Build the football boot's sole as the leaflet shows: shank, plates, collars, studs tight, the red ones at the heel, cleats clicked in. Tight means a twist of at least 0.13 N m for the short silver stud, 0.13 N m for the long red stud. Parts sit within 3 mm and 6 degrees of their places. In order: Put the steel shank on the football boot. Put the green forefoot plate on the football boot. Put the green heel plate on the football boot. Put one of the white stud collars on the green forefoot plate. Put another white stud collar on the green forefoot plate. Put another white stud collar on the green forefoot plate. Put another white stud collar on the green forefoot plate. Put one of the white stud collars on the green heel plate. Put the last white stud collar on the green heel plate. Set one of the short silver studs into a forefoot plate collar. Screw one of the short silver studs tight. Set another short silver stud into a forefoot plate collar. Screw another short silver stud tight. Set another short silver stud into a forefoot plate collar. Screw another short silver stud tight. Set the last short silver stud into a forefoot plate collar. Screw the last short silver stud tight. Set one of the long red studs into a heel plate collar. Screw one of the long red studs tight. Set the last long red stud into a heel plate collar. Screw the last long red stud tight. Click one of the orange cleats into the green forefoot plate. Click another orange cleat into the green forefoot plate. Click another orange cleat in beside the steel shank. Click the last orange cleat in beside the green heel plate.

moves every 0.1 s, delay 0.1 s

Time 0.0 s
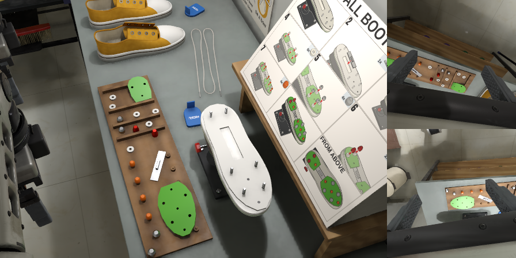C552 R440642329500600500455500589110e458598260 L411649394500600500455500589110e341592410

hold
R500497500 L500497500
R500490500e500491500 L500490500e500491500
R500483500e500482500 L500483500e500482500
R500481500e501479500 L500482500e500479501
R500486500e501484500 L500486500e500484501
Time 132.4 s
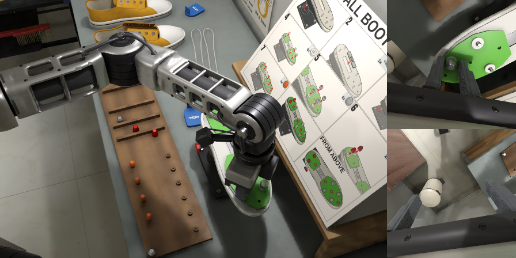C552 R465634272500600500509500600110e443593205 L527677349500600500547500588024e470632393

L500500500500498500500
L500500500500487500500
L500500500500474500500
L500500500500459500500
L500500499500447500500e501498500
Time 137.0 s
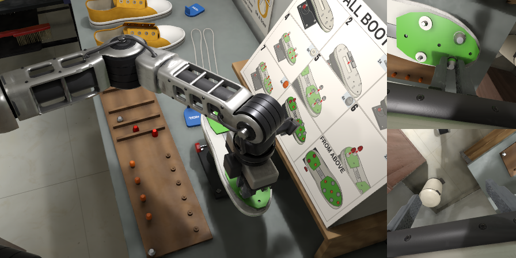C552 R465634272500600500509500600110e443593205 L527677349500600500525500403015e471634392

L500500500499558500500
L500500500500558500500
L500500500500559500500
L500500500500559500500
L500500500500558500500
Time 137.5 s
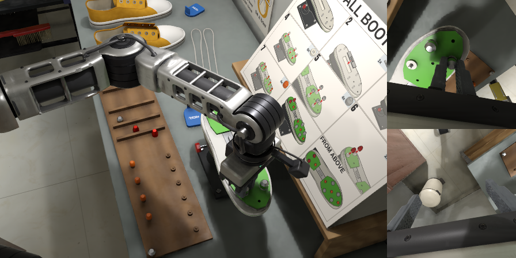C552 R465634272500600500509500600110e443593205 L527677349500600500423500436015e470634393

L500500500500558500500
L500500500500559500500
L500500500500559500500
L500500500500559500500
L500500500500559500500
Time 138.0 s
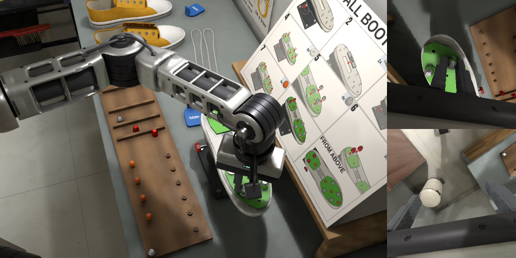C552 R465634272500600500509500600110e443593205 L527677349500600500409500542015e470633393

L500500500500558500500e501495500
L500500500500558500500
L500500500500559500500
L500500500500557500500
L500500500500546500500
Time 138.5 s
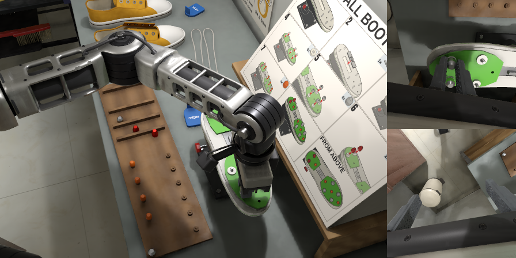C552 R465634272500600500509500600110e443593205 L527677349500600500498500600015e470632393

L500500500500533500510
L500500500500517500507
L500500500500505500500
hold
L500500500500498500500
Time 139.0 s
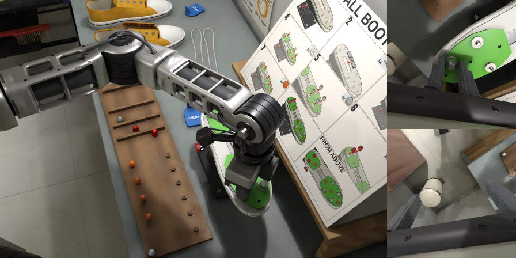C552 R465634272500600500509500600110e443593205 L527678349500600500548500588022e470632393

L500500500500488500500
L500500500500474500500
L500500500500459500500
L500500500500448500500
L500500500500443500500
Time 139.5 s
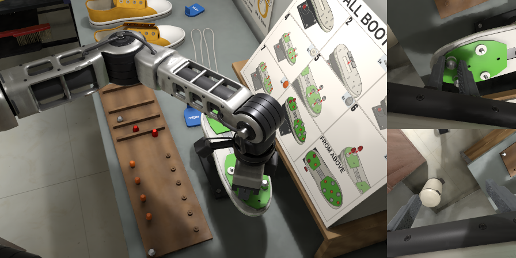C552 R465634272500600500509500600110e443593205 L527677349500600500512500599022e470632393

L500500500500441500500
L500501500500441500500
L500501500500442500500
L500500500500442500500
L500499500500441500500
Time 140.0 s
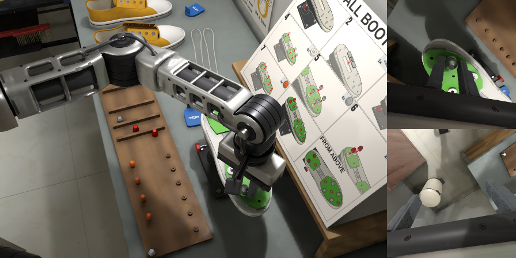C552 R465634272500600500509500600110e443593205 L527678349500600500417500555022e470633393

L500500500500441500500
L500500500500442500500
L500500500500442499500
L500500500500441499500
L500500500500441500500e500497501
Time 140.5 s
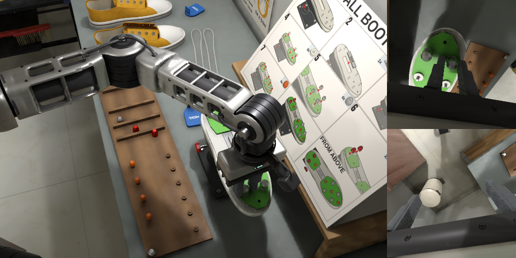C552 R465634272500600500509500600110e443593205 L527678349500600500414500449022e470634393

L500500500500442500500
L500499500500442500500
L500500500500442500500
L500501500500442500500
L500500500500441500500
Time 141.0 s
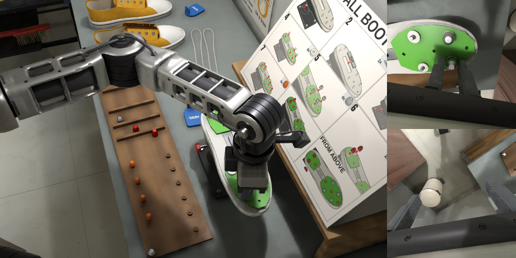C552 R465634272500600500509500600110e443593205 L527677349500600500509500400022e470633393

L500500500500441500500
L500500500500442500500
L500500500500442500500
L500500500500441500500
L500500499500441500500
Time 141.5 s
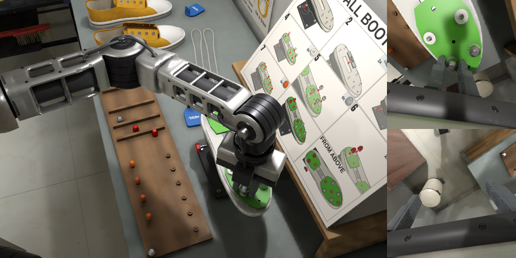C552 R465634272500600500509500600110e443593205 L527678349500600500594500465022e471634392

L500500499500444500500
L500500500500454500500
L500500500500467500486
L500500500500483500500
L500500500500495500500
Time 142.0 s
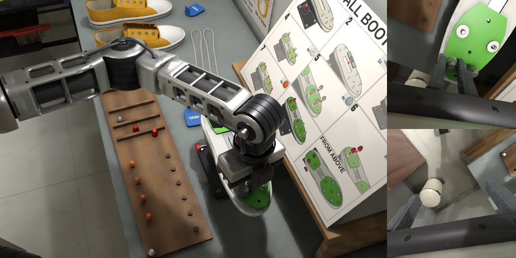C552 R465634272500600500509500600110e443593205 L527677349500600500584500554016e471635392

hold
hold
hold
L500500500500512500500
L500500500500527500500
L500500500500542500500
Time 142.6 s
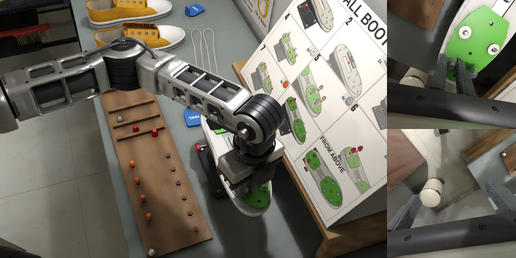C552 R465634272500600500509500600110e443593205 L527677349500600500586500551016e471635392

L500500500500552500500
L500500500500557500500
L500500500500558500500
L500500500500558500500
L500500500500559500500
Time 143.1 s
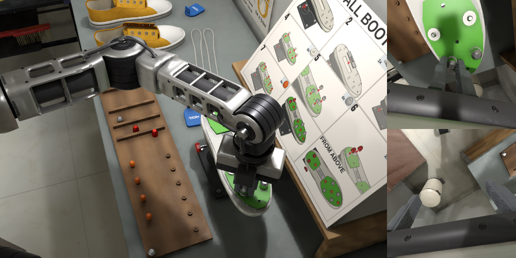C552 R465634272500600500509500600110e443593205 L527678349500600500591500458016e470635392

L500500500500559500500
L500500500500558500500
L501500500500558500500
L501500500500559500500
L501500500500559500500
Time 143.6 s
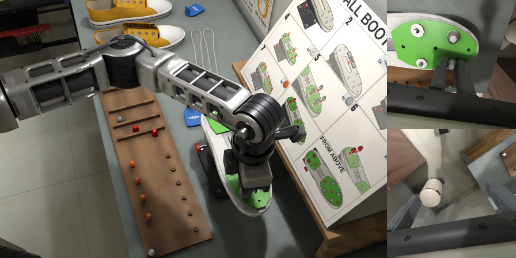C552 R465634272500600500509500600110e443593205 L527678349500600500502500400016e470634393

L501500500500558500500
L501500500500558500500
L500500500500559500500
L500500499500559500500
L500500499500558500500
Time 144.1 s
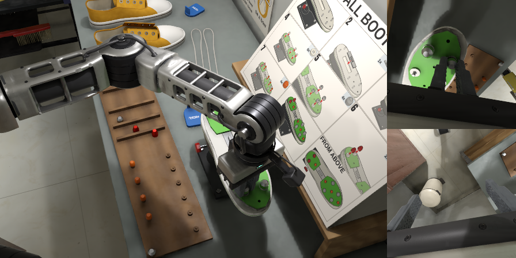C552 R465634272500600500509500600110e443593205 L527678349500600500411500455016e470634393

L500500499500558500500
L500500499500559500500
L500500499500559500500
L500500499499558500500
L500500499499558500500
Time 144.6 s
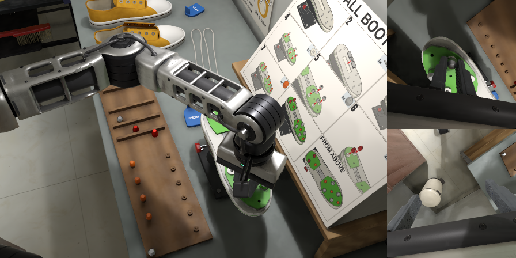C552 R465634272500600500509500600110e443593205 L527678349500600501421500561016e470633393

L500500500500559500500e500496501
L500500500500559500500
L500500500500556500500
L500500500500546500500
L500500500500533500510
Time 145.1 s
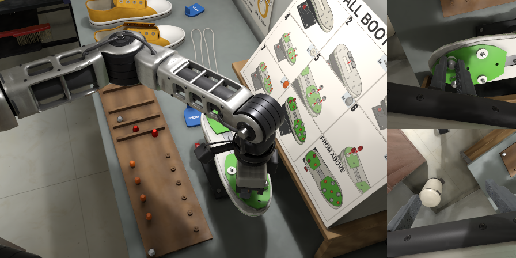C552 R465634272500600500509500600110e443593205 L527678349500600500519500598016e470632393

L500500500500517500507
L500500500500503500500
L500500500500488500500
L500500500500474500500
L500500500500459500500
